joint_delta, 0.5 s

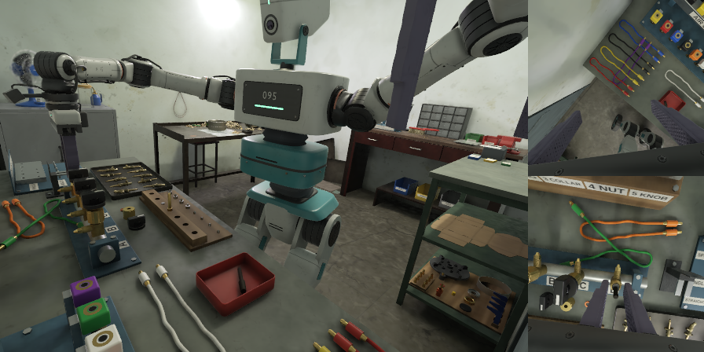R joints 103 43 -103 73 -80 89 -138, 556 -306 939, -1 0 -100, -21 -98 0, 28. L joints 145 49 -131 60 117 -110 40, 464 464 1175, 0 0 -100, 59 -81 0, 128. Torso joints 327. Base. Camera 811 461 1195, -78 -54 -32, -59 81 8

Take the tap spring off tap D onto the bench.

R499501500502498497502472 L499500500499500500500500
